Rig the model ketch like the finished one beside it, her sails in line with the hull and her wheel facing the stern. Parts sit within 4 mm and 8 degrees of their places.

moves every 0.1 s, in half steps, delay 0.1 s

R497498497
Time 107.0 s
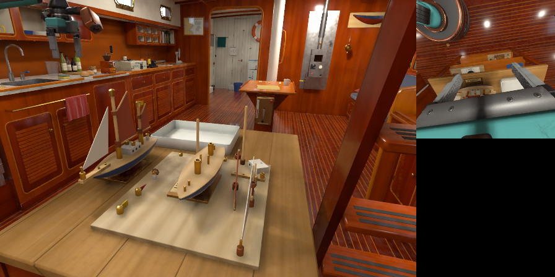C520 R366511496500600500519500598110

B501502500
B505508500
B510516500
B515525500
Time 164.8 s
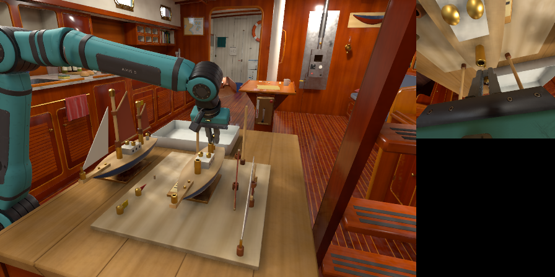C520 R506573441513589545404500527012

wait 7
R497498497
R497500497
R497502497
R497504497
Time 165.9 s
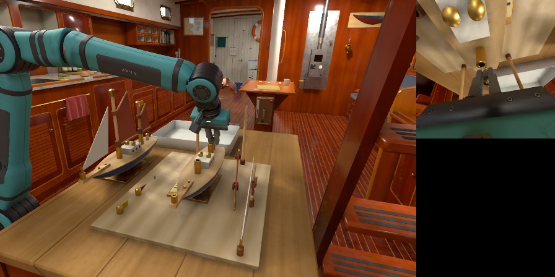C520 R506574441513589545404500527012

R498508499
R497510500
R497514500
R497518500
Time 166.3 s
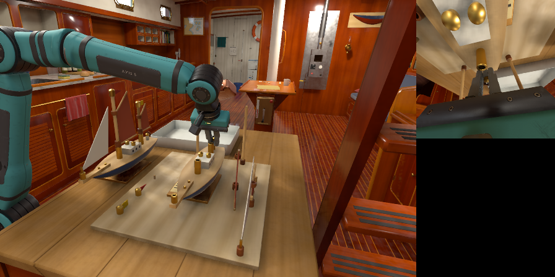C520 R506575441513589545404500527012

R497524500500500503500
R499526502
hold
R499510502
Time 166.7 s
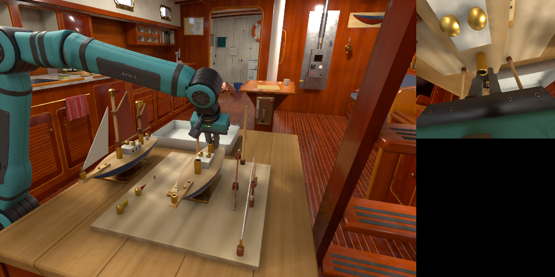C520 R506577441513588545404500527013

hold
hold
R497492500
R498486499497496500500
R498484499492488501500
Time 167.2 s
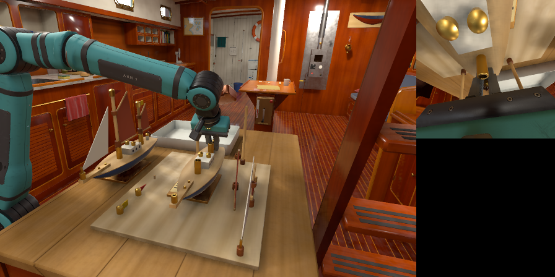C520 R506579441512589545404499527012

R500486497487478500500
R500492497482472500500
R500492497479468501500
R500494497479466501500
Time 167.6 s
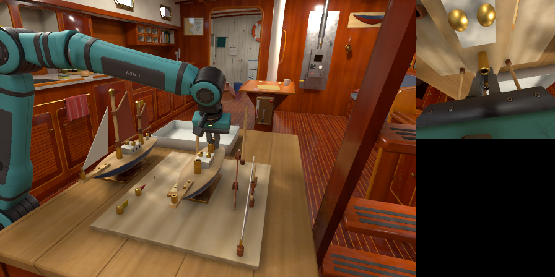C520 R506577440508591541402501518012

R500492500477464502500
R500494500479466501500
R500494500480468502500
R500494497484476500500
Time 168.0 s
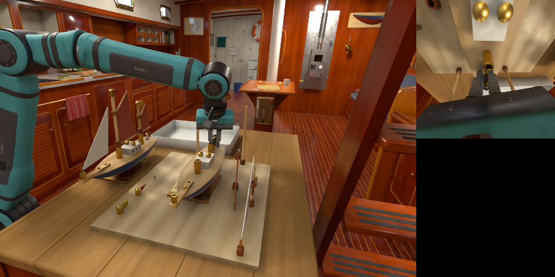C520 R506576440501595530400501500012

R498496499489482501500
hold
hold
hold
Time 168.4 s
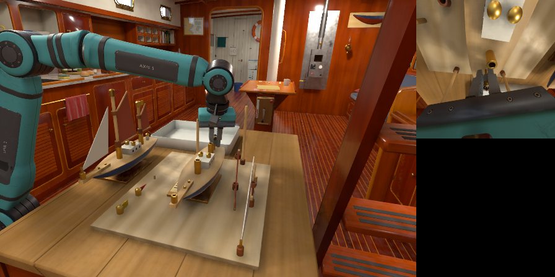C520 R506576440497597523401500488012

hold
R498500499
R498502499
R498506499
R497506500
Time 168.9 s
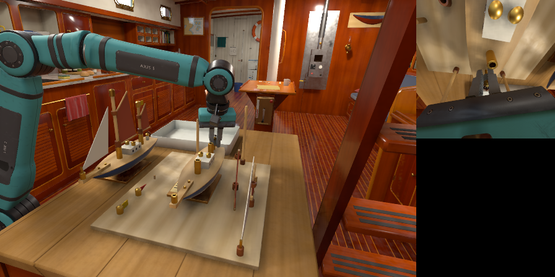C520 R506576440497597523401500488012

R497506500
R497506500
R498506499
hold
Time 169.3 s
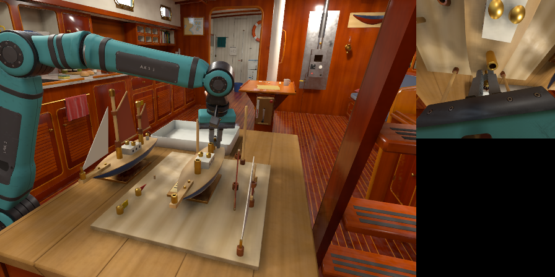C520 R506578440497597523401500488012

hold
hold
R498502499
R498508499
hold
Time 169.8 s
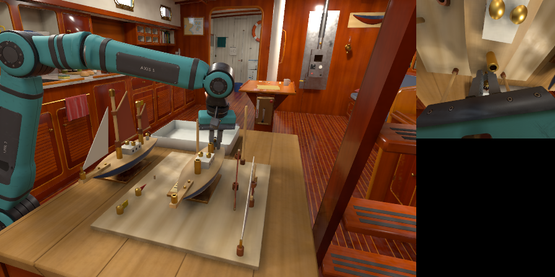C520 R506578440497597523401500488012

hold
hold
hold
R497498500500500500517
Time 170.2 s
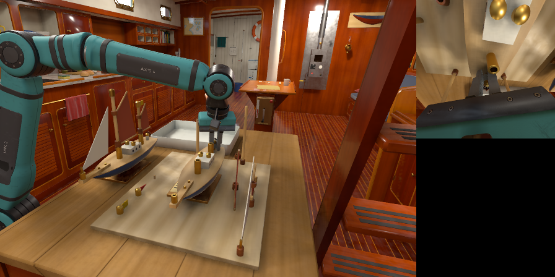C520 R507579440497597523401500488012

hold
hold
hold
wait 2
R498478493
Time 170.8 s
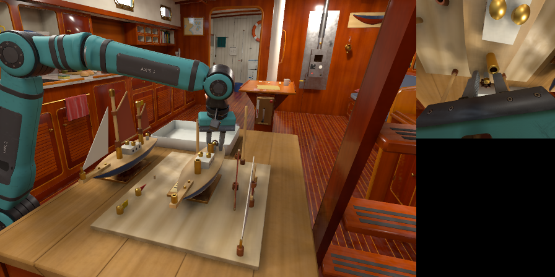C520 R506580440497597523401500488029

R499456489
R500426482498502499500
R499404479497506497497
R495398488493516499500
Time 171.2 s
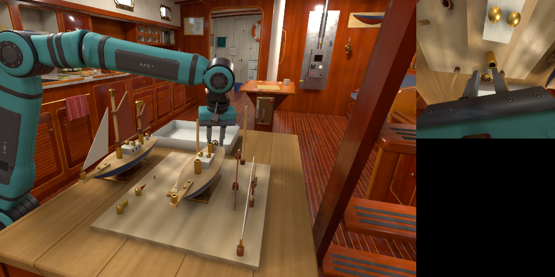C520 R507573439497597523401500488029

R487400503490528500500
R474414528487536500500
R464430550484542500500
R454448568482544500500
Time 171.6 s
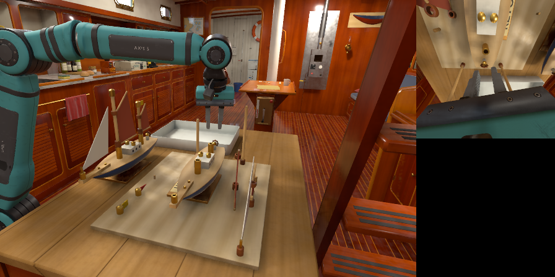C520 R505558439500598518400500502026

R448464582480546502500
R446480585482544503500
R446492585485542503500
R452504574486538504500
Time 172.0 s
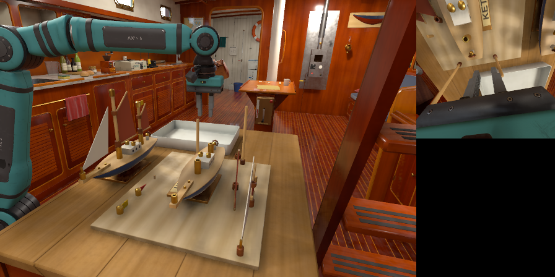C520 R497553452502600507404500526026

R462514562489532504500
R474518541492524504500
R484520523496516502500
R491514508497510500500
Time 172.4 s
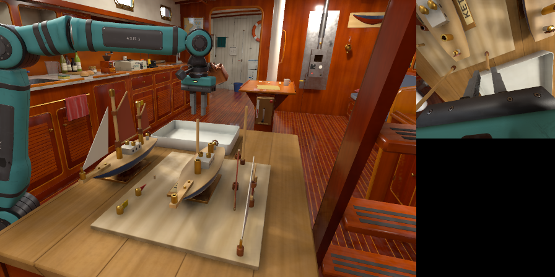C520 R492555461501600501409500542026

hold
hold
R497498500
hold
hold
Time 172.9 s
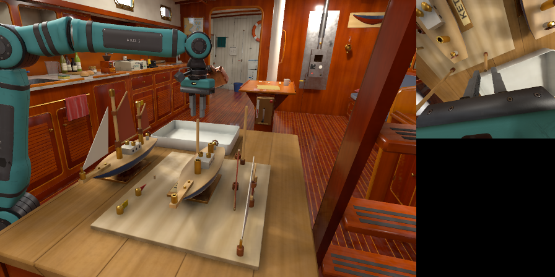C520 R491557462500600500411501545026

R498518499
R498542499
R498566499
R498576499
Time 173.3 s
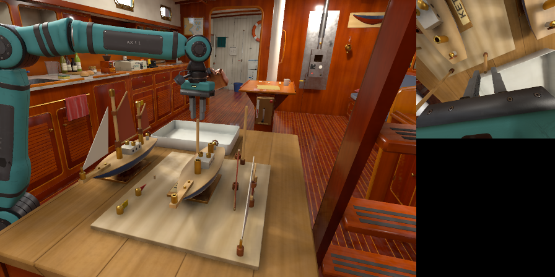C520 R491561462500600500411500545026

R497568497
R497552497
R497530497
hold
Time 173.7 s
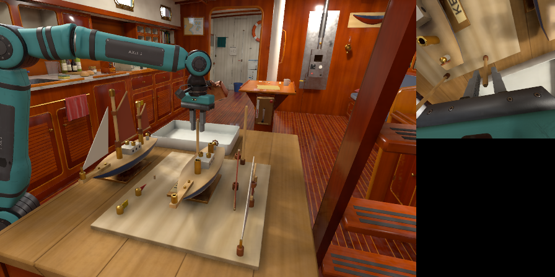C520 R491571462500600500411500545026

hold
hold
R498496499500500500481
hold
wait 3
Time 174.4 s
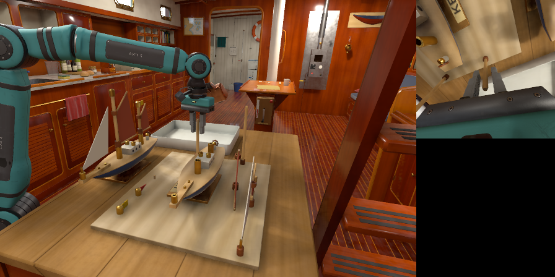C520 R491572462500600500411500545026

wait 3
R498498499500500500497
hold
R498498499500500500497
R498498499500500500497
R498498499500500500497
R498498499500500500497
R497498500501500498497
R497498500501500498497
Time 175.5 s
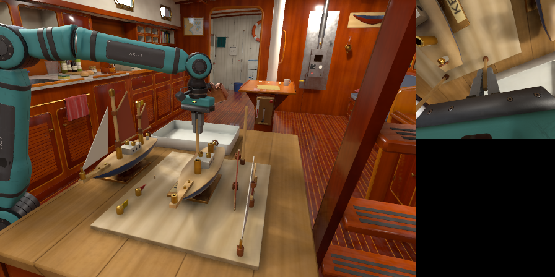C520 R491572462500600499411500545009

hold
R498494499
R498480499
R498458499
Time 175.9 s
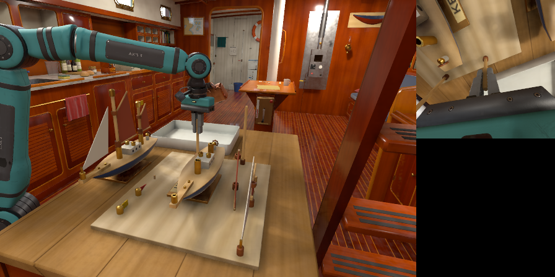C520 R491572462500600500411500545009

R497428497
R498404493
R504386480
R512380460
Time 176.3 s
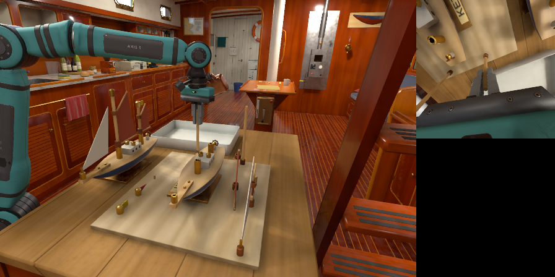C520 R491562462501600500411501545009

R523390434
R532410407499502502500
R540434388499502502497
R544454381499502502497
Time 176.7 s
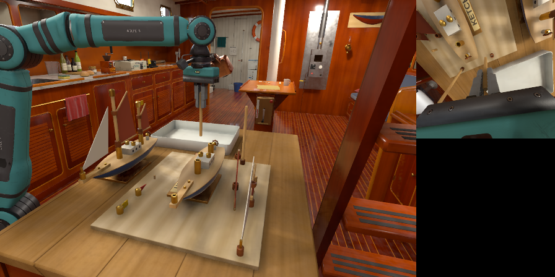C520 R495546452500600500411500546009

R542474389500500500497
R536488406500500500497
R523500434498500499497
R514510457498500499497
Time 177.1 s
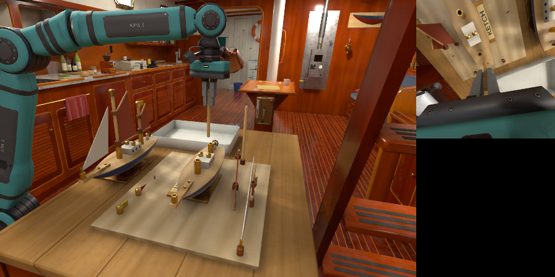C520 R502542435500600500411500546009

R505510478498500499497
R500506490500500500497
R498502496500500500497
R498500499500500500497
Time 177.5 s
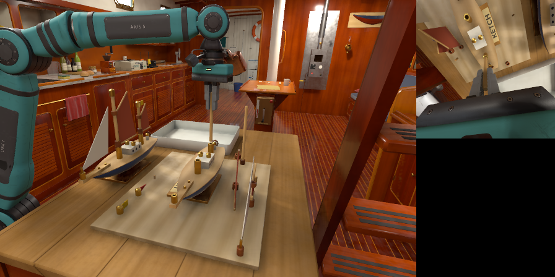C520 R503543431500600500411500546009

R497498500500500500497
R497496500500500500497
R497498500500500500497
R498502499500500500497
R498506499500500500497
R498510499500500500497
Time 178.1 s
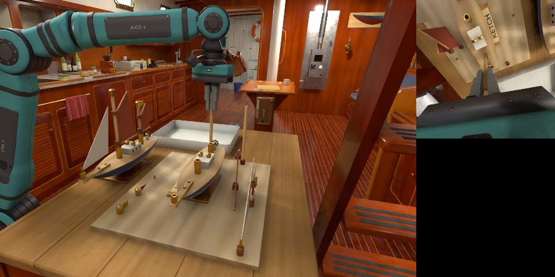C520 R503544431500600500411500546009

R497514500500500500497
R497524500500500500497
R497532500500500500497
R498540499
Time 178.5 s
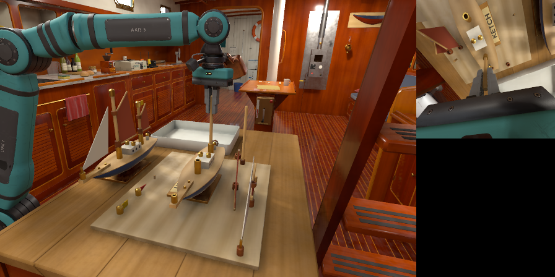C520 R503547431500600500411500546009

R498542499
R497538500
R497528500
R497516500
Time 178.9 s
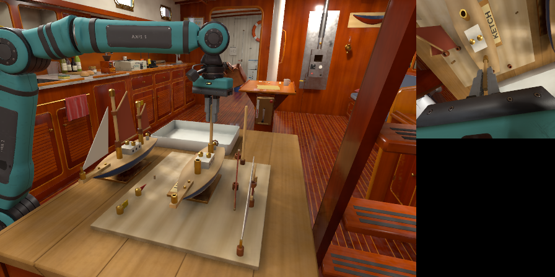C520 R503553431500600500411500546009

hold
hold
hold
R498498499500500500517
hold
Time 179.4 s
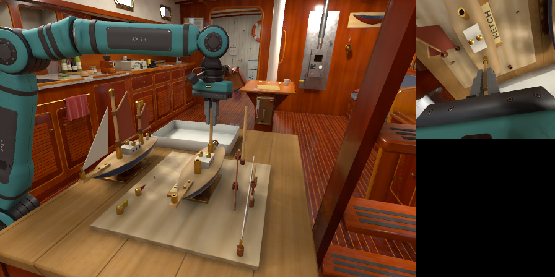C520 R503555432500600500411500546009

hold
hold
hold
hold
